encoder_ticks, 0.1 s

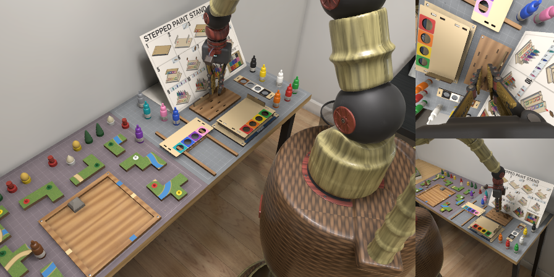R joints 51 31 37 78 0 34 44, 413 -469 883, 0 1 -100, 100 -9 0, 14. Torso joints 317. Base. Camera 229 581 1722, 14 -68 -72, -98 -20 0
2627,2402,2468,2939,2050,2433,2548,14,317,0,0,2048

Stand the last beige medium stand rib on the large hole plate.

2599,2438,2454,2902,2059,2444,2756,14,317,0,0,2048
